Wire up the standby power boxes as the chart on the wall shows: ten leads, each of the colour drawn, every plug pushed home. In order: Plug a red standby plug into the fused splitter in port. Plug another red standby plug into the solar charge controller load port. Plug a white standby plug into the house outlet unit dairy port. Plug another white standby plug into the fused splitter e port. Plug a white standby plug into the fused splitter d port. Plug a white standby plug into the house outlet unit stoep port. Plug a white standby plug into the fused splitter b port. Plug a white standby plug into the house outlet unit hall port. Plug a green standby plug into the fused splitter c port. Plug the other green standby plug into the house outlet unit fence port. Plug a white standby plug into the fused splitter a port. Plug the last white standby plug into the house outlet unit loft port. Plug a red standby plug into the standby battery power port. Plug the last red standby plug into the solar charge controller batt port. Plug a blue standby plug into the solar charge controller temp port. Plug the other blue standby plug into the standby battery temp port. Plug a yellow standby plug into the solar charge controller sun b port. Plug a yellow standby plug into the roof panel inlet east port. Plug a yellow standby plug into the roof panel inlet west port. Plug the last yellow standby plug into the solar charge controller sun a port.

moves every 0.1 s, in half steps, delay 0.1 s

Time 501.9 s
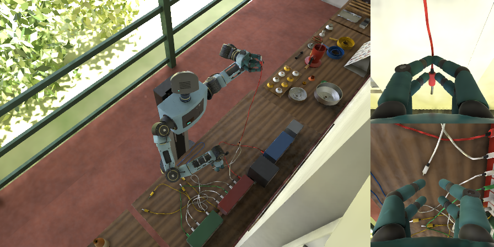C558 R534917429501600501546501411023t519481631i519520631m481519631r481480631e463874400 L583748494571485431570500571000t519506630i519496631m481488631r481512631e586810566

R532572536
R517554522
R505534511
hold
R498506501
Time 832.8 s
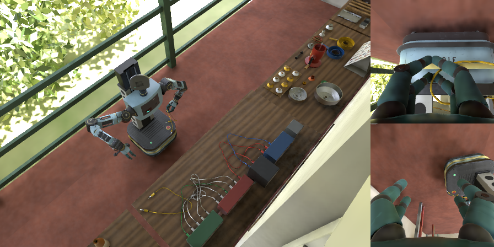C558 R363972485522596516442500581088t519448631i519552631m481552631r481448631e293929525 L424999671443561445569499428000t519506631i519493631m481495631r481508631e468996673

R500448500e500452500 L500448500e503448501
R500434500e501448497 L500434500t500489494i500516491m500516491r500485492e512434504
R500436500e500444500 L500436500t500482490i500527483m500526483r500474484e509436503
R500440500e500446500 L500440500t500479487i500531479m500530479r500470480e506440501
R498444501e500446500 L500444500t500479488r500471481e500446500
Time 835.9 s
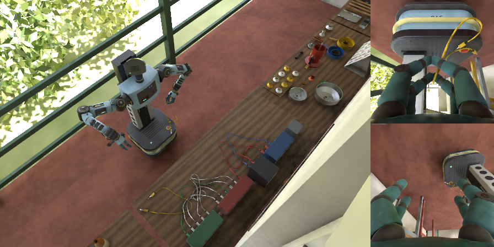C558 R363931485522596515442500581088t519448631i519552631m481552631r481448631e293887525 L430999663452573451572500430000t519504630i519494631m481497630r481507630e481938677

L528452438528490474500
L517460450522494483500
L509470460517496489500
L508476461515496490500
L508480461514496488500
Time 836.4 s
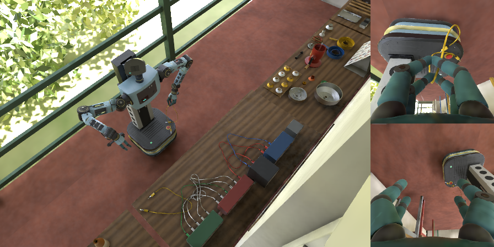C558 R363931485522596516442500581088t519448631i519552631m481552631r481448631e293887525 L436999651470588464576499435000t519504630i519494631m481497630r481507630e482922686

L514480449522494483500
L521478435532492476500
L525478426540490473500
L521478421544490473500
L522482418542492477500
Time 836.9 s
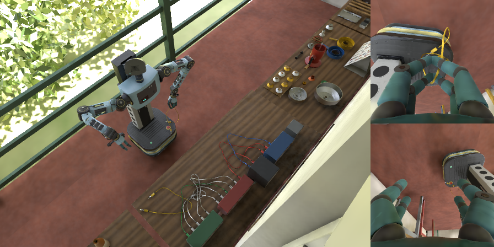C558 R363931485522596515442500581088t519448631i519552631m481552631r481448631e293887525 L440999641483595474579498439000t519504630i519494631m481497630r481507630e486923681

L523484412536494478500e521562421
L521488421526496485500
L518490430515496490500
L515494447
R499498503 L512496461
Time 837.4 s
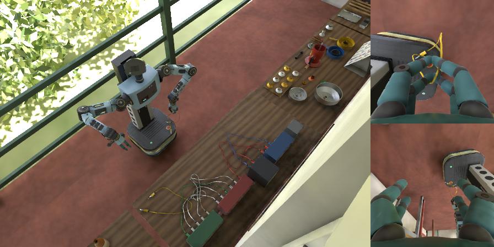C558 R363931484522596516442500581088t519448631i519552631m481552631r481448631e293887525 L445999624498600499582501443000t519504630i519494631m481497630r481507630e490933667

hold
L503498491
hold
hold
L500500500
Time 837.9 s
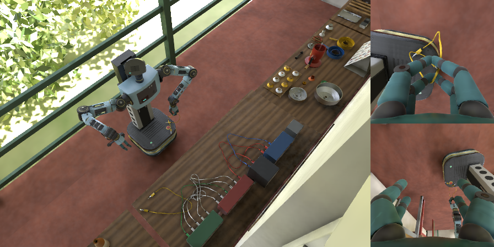C558 R363931484522596516442500581088t519448631i519552631m481552631r481448631e293887525 L447999618500600500583500444000t519504630i519494631m481497630r481507630e491935664

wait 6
R499494503 L500494500
R499484503e500486500 L500486500e502486499
R499474503e500474500 L500474500e501474497
R500462500e500460500 L501464502e501462497
R500454500e500454500 L501454502e502454499
R500444500e502452499 L501444502e501448502
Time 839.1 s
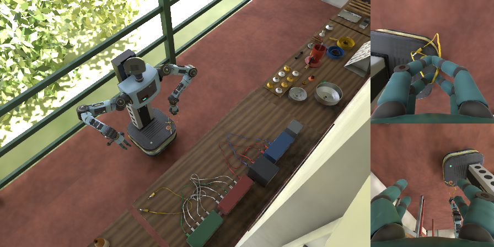C558 R363927485522596516442500581088t519448631i519552631m481552631r481448631e293884525 L447999618500600500583500444000t519504630i519494631m481497630r481507630e491931664

R499438503e502450499 L498440501e501446504
R499438503e499450498 L498440501e499446503
R499442503e500448500 L498444501e500446500
R499446503e500446500 L500446500m500529480e500446500
R499446503e500446500 L500446500e500446500
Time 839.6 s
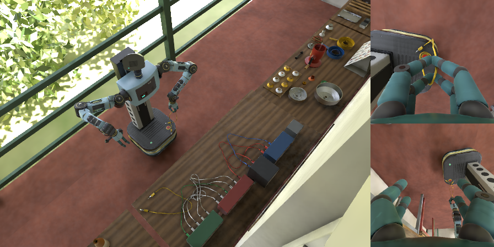C558 R363916484522596515442500581088t519448631i519552631m481552631r481448631e293874525 L447999618500600500583500444000t519504630i519494631m481497630r481507630e491921665

R499444503e500446500 L501444502e500446500
R498444501e500448500 L499446503e500446500
R498446501e500446500 L499448503e500448500
R501448502e500448500 L500450500e499448498
R501446502e500446500 L500446500e500446500
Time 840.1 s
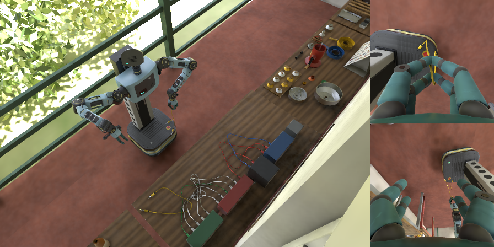C558 R363906485522596516442500581088t519448631i519552631m481552631r481448631e293863525 L447999618500600500583500444000t519504630i519494631m481497630r481507630e492910665

R501446502e500446500 L500446500e500446500
R499446503e500446500 L498446501e500446500
R499444503e500444500 L499444503e500446500
R499444503e500446500 L499446503e500446500
R498446501e500446500 L501446502e500446500
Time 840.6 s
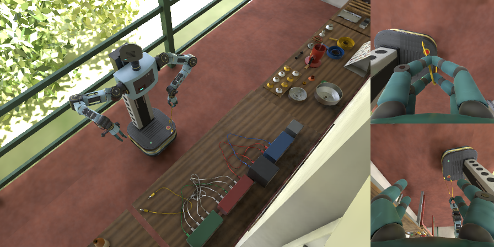C558 R363894485522596516442500581088t519448631i519552631m481552631r481448631e293852525 L447995618500600500583500444000t519504630i519494631m481497630r481507630e491899664

R498444501e500446500 L500446500e500446500
R498446501e500446500 L500446500e499446498
R499442503e500444500 L498442501e500444500
R499446503e500444500 L499446503e500446500
R499446503e500446500 L499446503e500446500
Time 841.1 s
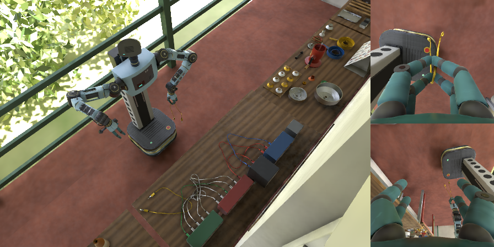C558 R363884484522596516442500581088t519448631i519552631m481552631r481448631e293841525 L447985618500600500583500444000t519504630i519494631m481497630r481507630e491888664

R499446503e500446500 L501446502e500446500
R501446502e500446500 L500446500e500446500
R501444502e500446500 L500446500e500446500
R499444503e500446500 L498446501e500446500
R499444503e500446500 L499446503e500446500
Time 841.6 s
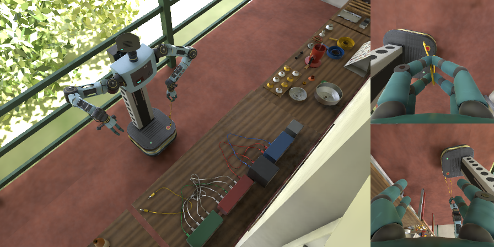C558 R363872484522596516442500581088t519448631i519552631m481552631r481448631e293829525 L447973618500600500583500444000t519504630i519494631m481497630r481507630e491877665

R499448503e500446500 L499448503e500448500
R499452503e500448500 L501454502e499450498
R498460501e498448501 L500462500e498456494
R498472501e498460501 L500472500e498466494
R498482501 L498482501
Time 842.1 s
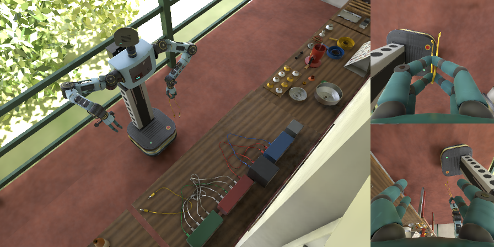C558 R363862485522596516442500581088t519448631i519552631m481552631r481448631e293819525 L447963618500600500583500444000t519504630i519494631m481497630r481507630e491866664

hold
hold
hold
hold
hold
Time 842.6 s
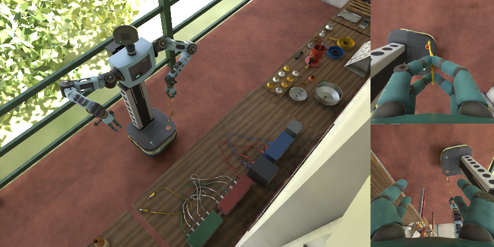C558 R363860484522596516442500581088t519448631i519552631m481552631r481448631e293816525 L447961618500600500583500444000t519504630i519494631m481497630r481507630e491864664

hold
hold
hold
hold
hold
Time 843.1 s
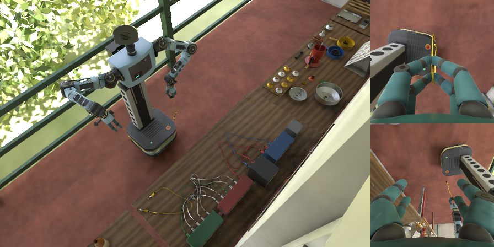C558 R363860484522596516442500581088t519448631i519552631m481552631r481448631e293816525 L447961618500600500583500444000t519504630i519494631m481497630r481507630e491864664

hold
hold
hold
hold
hold
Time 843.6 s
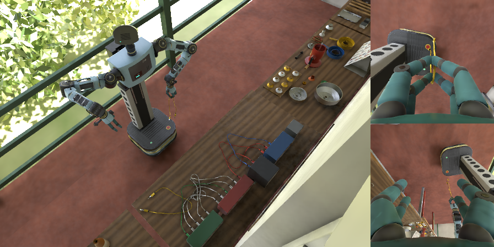C558 R363860484522596516442500581088t519448631i519552631m481552631r481448631e293816525 L447961618500600500583500444000t519504630i519494631m481497630r481507630e491864664

hold
hold
hold
hold
hold
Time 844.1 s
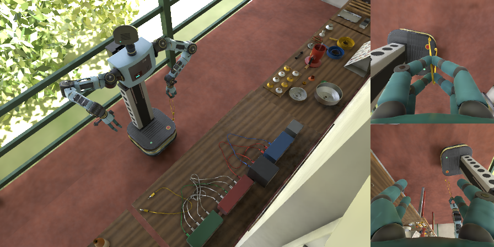C558 R363860484522596516442500581088t519448631i519552631m481552631r481448631e293816525 L447961618500600500583500444000t519504630i519494631m481497630r481507630e491864664

hold
hold
hold
hold
hold
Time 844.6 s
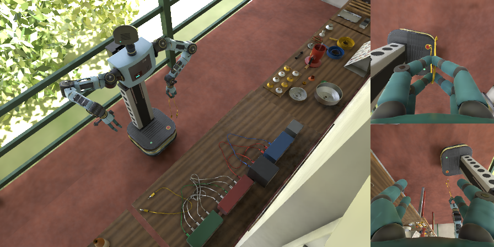C558 R363860484522596516442500581088t519448631i519552631m481552631r481448631e293816525 L447961618500600500583500444000t519504630i519494631m481497630r481507630e491864664

hold
hold
hold
hold
hold
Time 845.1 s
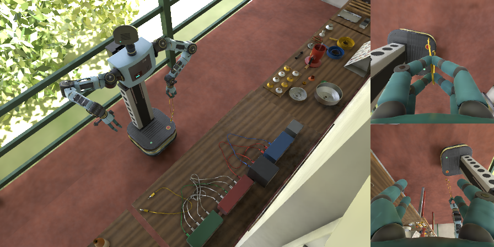C558 R363860484522596516442500581088t519448631i519552631m481552631r481448631e293816525 L447961618500600500583500444000t519504630i519494631m481497630r481507630e491864664

hold
hold
hold
hold
hold
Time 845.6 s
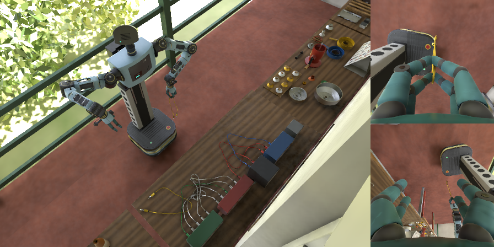C558 R363860484522596516442500581088t519448631i519552631m481552631r481448631e293816525 L447961618500600500583500444000t519504630i519494631m481497630r481507630e491864664

hold
hold
hold
hold
hold
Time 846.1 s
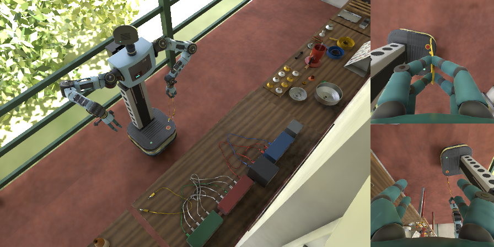C558 R363860484522596516442500581088t519448631i519552631m481552631r481448631e293816525 L447961618500600500583500444000t519504630i519494631m481497630r481507630e491864664

hold
hold
hold
hold
hold
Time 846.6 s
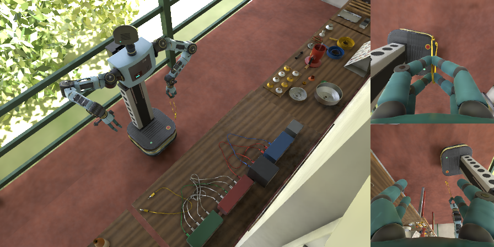C558 R363860484522596516442500581088t519448631i519552631m481552631r481448631e293816525 L447961618500600500583500444000t519504630i519494631m481497630r481507630e491864664

hold
hold
hold
hold
hold
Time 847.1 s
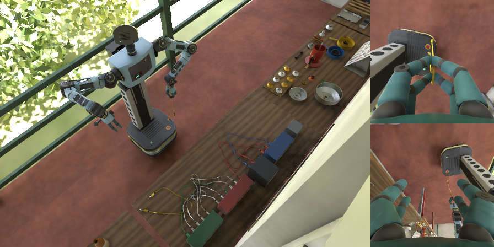C558 R363860484522596516442500581088t519448631i519552631m481552631r481448631e293816525 L447961618500600500583500444000t519504630i519494631m481497630r481507630e491864664

hold
hold
hold
hold
hold
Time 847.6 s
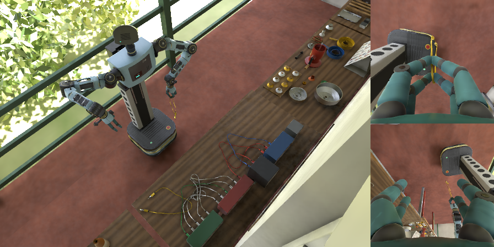C558 R363860484522596516442500581088t519448631i519552631m481552631r481448631e293816525 L447961618500600500583500444000t519504630i519494631m481497630r481507630e491864664

hold
hold
hold
hold
hold
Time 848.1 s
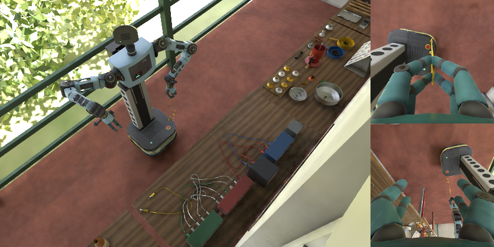C558 R363860484522596516442500581088t519448631i519552631m481552631r481448631e293816525 L447961618500600500583500444000t519504630i519494631m481497630r481507630e491864664

hold
hold
hold
hold
hold
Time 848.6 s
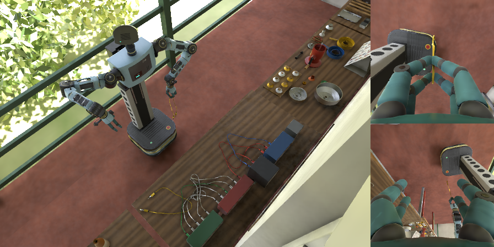C558 R363860484522596516442500581088t519448631i519552631m481552631r481448631e293816525 L447961618500600500583500444000t519504630i519494631m481497630r481507630e491864664

L508496497
L514492493
L526486485
R501500502 L536480478
L552474470500498500500
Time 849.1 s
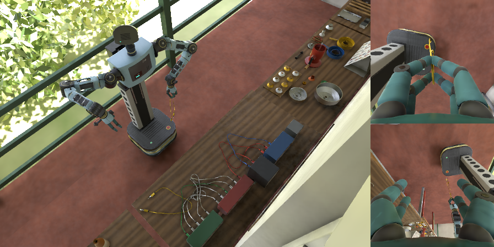C558 R363860484522596516442500581088t519448631i519552631m481552631r481448631e293816525 L448960618500600500583500444000t519504630i519494631m481497630r481507630e492862664

L565466461498496501500
L579458452498494501500
L589450445497490502500
L596446443497488502500
L600442440494484502500
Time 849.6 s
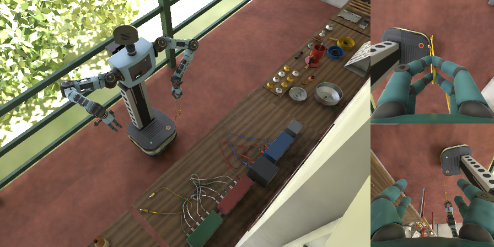C558 R363860484522596516442500581088t519448631i519552631m481552631r481448631e293816525 L462953609499600499585501447000t519504630i519494631m481497630r481507630e495856665

L596436443494482502500
L593430445494480502500
L589422450492480503500
L586416452492480503500
R498498504 L580410458492480503500
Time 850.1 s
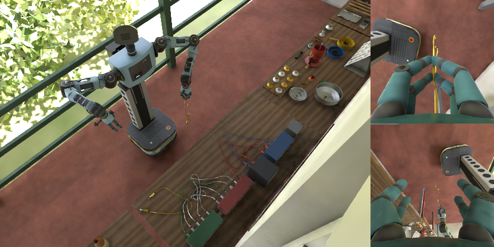C558 R364860484522596516442500581088t519448631i519552631m481552631r481448631e293816525 L482940597497600495591500458000t519504630i519494631m481497630r481507630e497849666

L575402461494480502500
L568396469494478502500
L561390473494478502500
L553384479492480503500
L548380485492480503500
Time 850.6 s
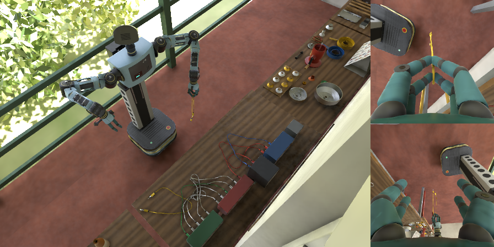C558 R363860484522596516442500581088t519448631i519552631m481552631r481448631e293816525 L497920589497599490596500471000t519504630i519494631m481497630r481507630e497842667

L539378490491480501500
L533376495493478500500
L528374498493478500500
L526372502494480502500
L522372504494480502500e498470508
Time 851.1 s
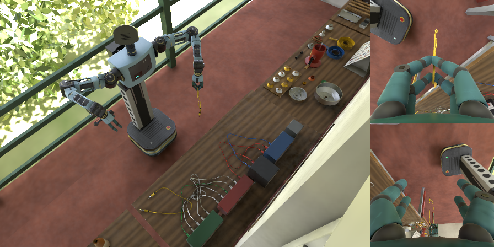C558 R363860485522596516442500581088t519448631i519552631m481552631r481448631e293816525 L505895586498599484599500486000t519504630i519494631m481497630r481507630e496836671

L519372504494480502500e499470503
L519372504493480500500
L521372503493480500500
L522372504494482499500
L522372504496484501500
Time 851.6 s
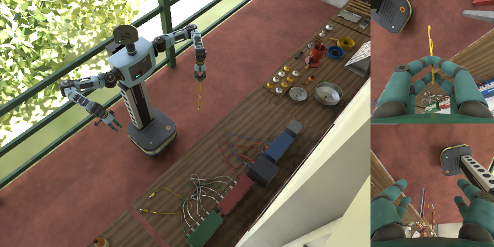C558 R363860484522596516442500581088t519448631i519552631m481552631r481448631e293815525 L510869587500598479600500500000t519504630i519494631m481497630r481507630e496831672

L519378504496488501500
L517386503497490499500e512472468
L516398502e510470469
L514410503
L511428502500498500500
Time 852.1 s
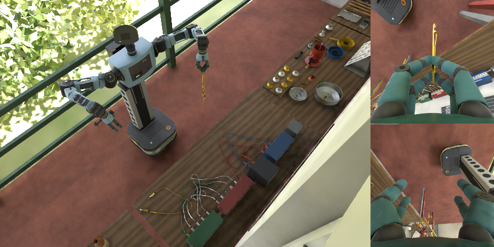C558 R363860485522596516442500581088t519448631i519552631m481552631r481448631e293816525 L514845587502597476600500509000t519504630i519494631m481497630r481507630e498826667

L508444502
L505458504
L502470503
L501482502
hold
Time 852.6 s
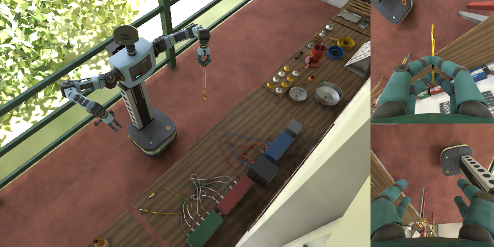C558 R363860484522596516442500581088t519448631i519552631m481552631r481448631e293816525 L516833587502597476600500510000t519504630i519494631m481497630r481507630e499822662

hold
L499498503
hold
hold
hold
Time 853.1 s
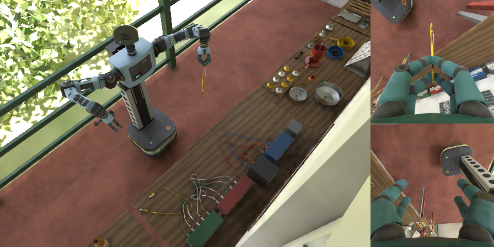C558 R363860484522596516442500581088t519448631i519552631m481552631r481448631e293816525 L516832587502597476600500510000t519504630i519494631m481497630r481507630e499822661

hold
L498498504
hold
hold
hold
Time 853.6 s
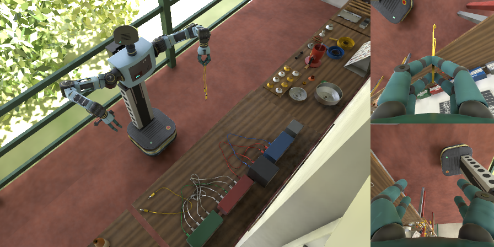C558 R363860484522596516442500581088t519448631i519552631m481552631r481448631e293816525 L516832587502597476600500510000t519504630i519494631m481497630r481507630e499822662

hold
hold
hold
hold
hold
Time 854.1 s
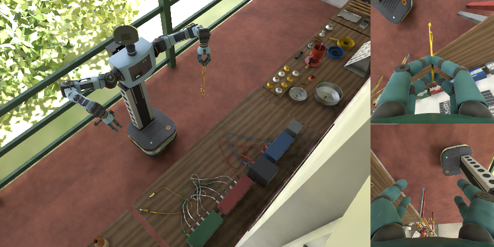C558 R363860484522596516442500581088t519448631i519552631m481552631r481448631e293816525 L516832587502597476600500510000t519504630i519494631m481497630r481507630e499822662

hold
hold
hold
hold
hold
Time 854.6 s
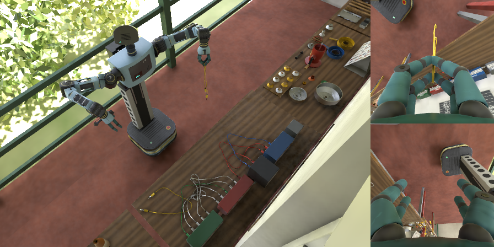C558 R363860484522596516442500581088t519448631i519552631m481552631r481448631e293816525 L516832587502597476600500510000t519504630i519494631m481497630r481507630e499822662

hold
hold
hold
hold
hold
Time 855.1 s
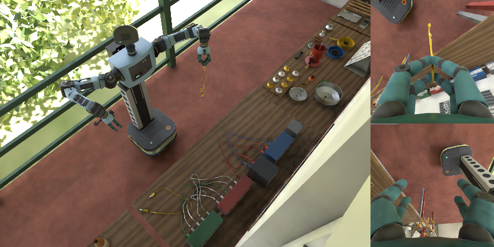C558 R363860484522596516442500581088t519448631i519552631m481552631r481448631e293816525 L516832587502597476600500510000t519504630i519494631m481497630r481507630e499822662

hold
hold
hold
hold
hold
